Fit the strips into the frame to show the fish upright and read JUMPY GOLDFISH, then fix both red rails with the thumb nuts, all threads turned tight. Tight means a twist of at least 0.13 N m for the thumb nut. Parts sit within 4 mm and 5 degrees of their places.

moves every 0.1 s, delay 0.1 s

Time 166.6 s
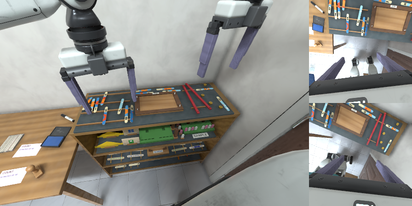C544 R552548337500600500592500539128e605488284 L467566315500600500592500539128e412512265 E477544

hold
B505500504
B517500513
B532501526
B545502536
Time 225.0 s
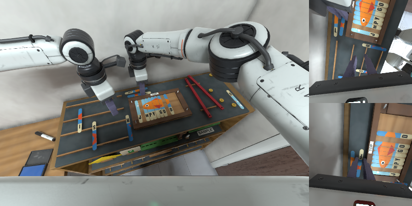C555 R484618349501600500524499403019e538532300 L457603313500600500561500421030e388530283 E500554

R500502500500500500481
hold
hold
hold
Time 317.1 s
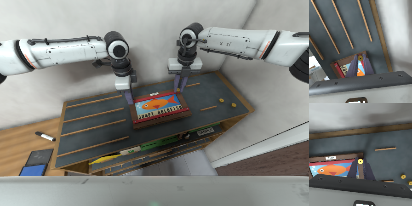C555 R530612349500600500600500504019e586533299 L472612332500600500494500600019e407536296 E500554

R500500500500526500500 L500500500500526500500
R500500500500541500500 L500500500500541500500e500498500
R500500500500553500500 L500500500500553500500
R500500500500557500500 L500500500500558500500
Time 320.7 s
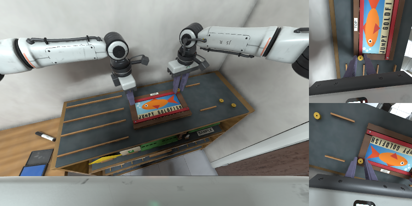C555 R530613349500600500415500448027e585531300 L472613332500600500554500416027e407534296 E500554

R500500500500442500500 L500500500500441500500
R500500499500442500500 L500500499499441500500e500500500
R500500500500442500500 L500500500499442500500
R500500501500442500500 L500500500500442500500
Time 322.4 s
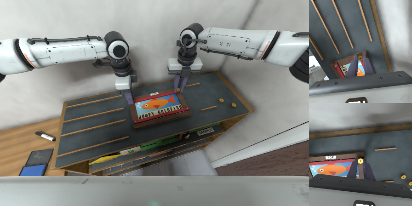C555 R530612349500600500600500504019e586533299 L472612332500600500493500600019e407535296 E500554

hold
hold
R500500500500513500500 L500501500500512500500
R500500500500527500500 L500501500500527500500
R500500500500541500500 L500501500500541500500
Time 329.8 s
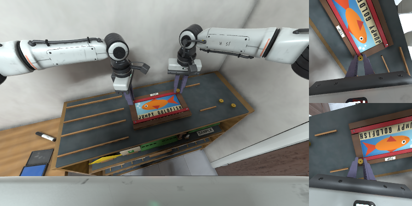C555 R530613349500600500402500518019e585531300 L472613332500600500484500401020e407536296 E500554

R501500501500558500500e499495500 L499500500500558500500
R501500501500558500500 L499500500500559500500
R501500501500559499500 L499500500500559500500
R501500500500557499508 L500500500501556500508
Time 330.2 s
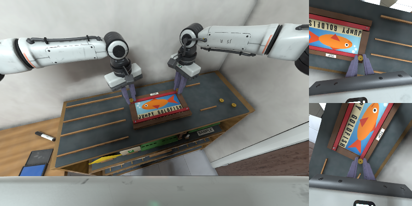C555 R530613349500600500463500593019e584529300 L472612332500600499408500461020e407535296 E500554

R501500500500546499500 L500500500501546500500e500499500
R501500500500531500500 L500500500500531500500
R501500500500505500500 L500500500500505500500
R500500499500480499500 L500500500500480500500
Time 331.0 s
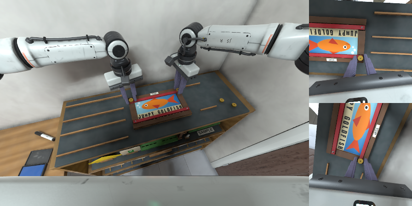C555 R530612349500600500447500585027e584529300 L472612332500600500417500445028e407534296 E500554

R500500500500441500500 L500500500500442500500e500498500
R500500500500442500500 L500500500499442500500
R500501499500442500500 L500500500499442500500
R500501500500442500500 L500501500500441500500e502501501
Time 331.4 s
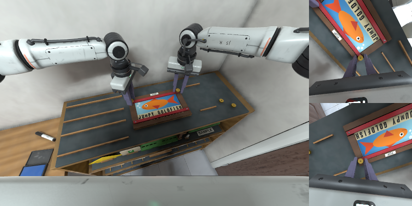C555 R530613349500600500400500501027e585531300 L472613332500600500501500400028e407536296 E500554

R500499501500442500500 L500500500500441500500
R500500500500441500500 L500500500500442500500e500499500
R500501499500441500500 L500500500499442500500
R501500500500442500500 L501499500499442500500
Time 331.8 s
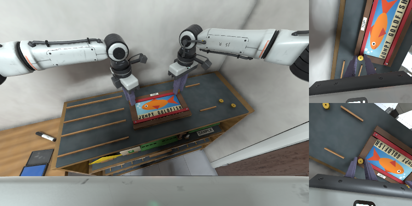C555 R530614349500600500436500423027e585533299 L472613332500600500578500438028e407536296 E500554

R501500500500442500500 L500500499500442500500e501498501
R500500500500442500500e500501500 L500500500500442500500
R500499500500442500500 L500500500500441500500
R499499501500442500500 L500500500500441500500
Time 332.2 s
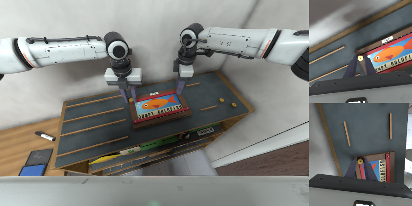C555 R530612349500600500520500402027e585532299 L472612332500600500598500522028e407535296 E500554

R500501500500442499500 L500501500500442500500
R500500500500441499500 L500500501500442500500e500500500
R500500500500441500500 L500500500500442500500
R500500500500444500490 L500499500500444500490
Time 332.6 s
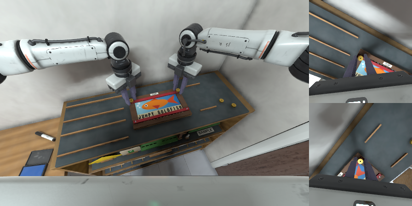C555 R530613349500600500589500454027e585533299 L472613332500600500545500590028e407536296 E500554

R500500500500454500500 L500500500500454499500e498500499
R500500500500467500500 L500500500500467499500
R500500500500483500500 L500500499500482500500
hold
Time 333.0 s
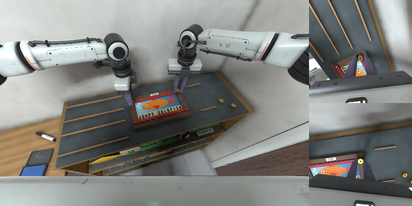C555 R530613349500600501600500503019e586534299 L472613332500600500494500600019e407536296 E500554

R500501500500499499500 L500500500
hold
hold
hold
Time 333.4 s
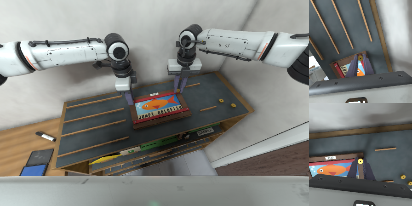C555 R530613349500600501600500504019e585534300 L472613332500600500494500600019e407536296 E500554

R500501500500513500500 L500500500500512500500
R500501500500527500500 L500500500500527500500
R500501500500541501500 L500500500500541500500
R500500500500552501500 L500500500500552500500e499496500
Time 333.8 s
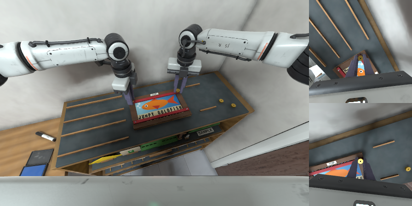C555 R530613349500600501595500467019e585534299 L472613332500600500531500595019e407537296 E500554

R500500500500557500500e499496500 L500500500500557500500
R500500500500559500500 L500500500500559500500
R500500500500559500500 L500500500500559500500
R500500500500558500500 L500500500500558500500
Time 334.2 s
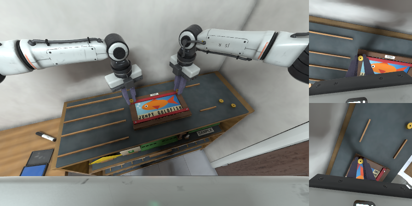C555 R530614349500600500535500406019e585534300 L472613332500600500593500537019e407536296 E500554

R500500500500558500500 L500500500500558500500
R500500500501559501500e501496500 L500500500500558500500e500503500
R500500500501559500500 L500500500500558500500e500500500
R500500500500558500500 L500500500500559500500
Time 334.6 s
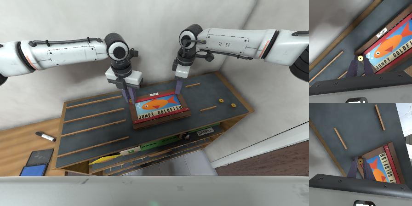C555 R530613349500600500449500414019e585532300 L472613332500600500587500451019e407536296 E500554

R500500500500558500500 L500500500500559500500e500498500
R500500500500558500500 L499500500501558500500
R500500501500558500500 L499500500501558500500
R500500501501558500500 L499500500500558500500e501498501
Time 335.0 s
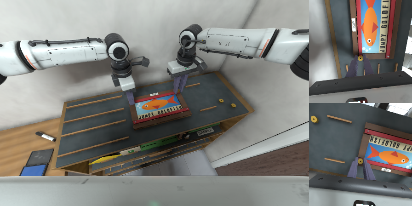C555 R530613349500600500403500474019e585532300 L472613332500600500528500404019e407536296 E500554

R501500501501559500500e500496500 L499500500500558500500
R501500501500559500500 L499500500500558500500
R501500500500558500500 L499500500500559500500
R501500500500558500500 L499500500501559500500
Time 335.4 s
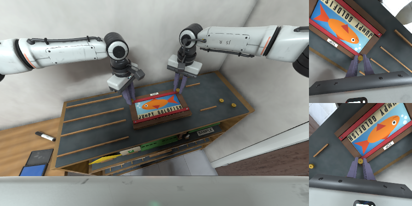C555 R530613349500600500426500568019e585530300 L472613332501600499434500425019e407535296 E500554

R501500500500559500500 L499500500501558500500e499498500
R501500500500557499508 L500500500501556500508
R501500500500546499500e498494500 L500500500500546500500
R501500500500531500500 L500500500500531500500
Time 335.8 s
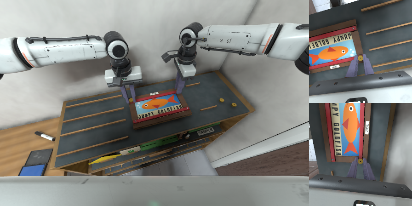C555 R530612349500600500492500600023e584529300 L472612332500600500401500489019e407534296 E500554

R499500500500505500500 L500500500500505500500
R500501500500480500500 L500500500500480500500
R499500500500460500500 L500500501500460500500
R500500500500447500500 L500500500500448500500e500500500
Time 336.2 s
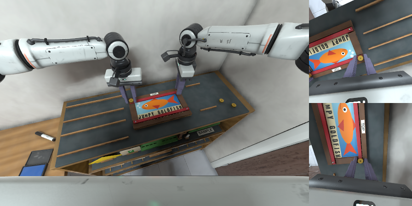C555 R530613349500600500477500597027e584529300 L472613332501600500403500475027e407535296 E500554

R500500500500442500500 L500500500500443501500
R500500500500442500500 L500500500500442501500e500498500
R500501500500442500500 L500501500500441500500
R500500500500442500500 L500500500500441500500
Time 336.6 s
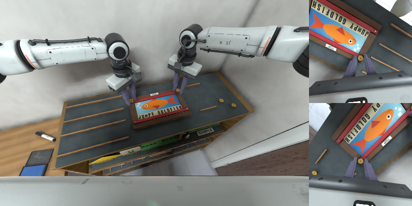C555 R530613349500600500410500544027e585530300 L472613332500600500458500409027e407535296 E500554

R500500500500442500500 L500500500500442500500e500500500
R500500500500441500500 L500500500500442500500
R500500500500441500500 L500500500500442500500e500499500
R500500500500442500500 L500500500499442500500
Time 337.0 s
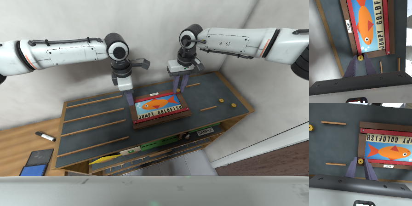C555 R530613349500600500405500468027e585532300 L472613332500600500534500406027e407536296 E500554

R500500500500442500500 L500500500500442500500e500500500
R500500500500442500500 L500500500500441500500
R500500500500442500500 L500500500500441500500e500499500
R500500500500442500500 L500500500500442500500
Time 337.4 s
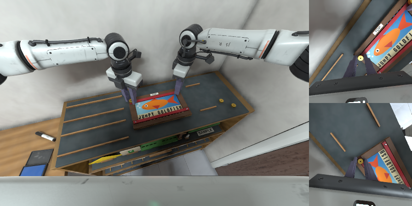C555 R530613349500600500475500403027e585533299 L471613332500600500598500478027e407536296 E500554

R500500500500442500500 L501500500500442500500
R500500500500441500500 L500500499500442499500e499499500
R500500500500441500500e500500500 L500500500500442499500
R500499500500442500500 L500499500500442500500
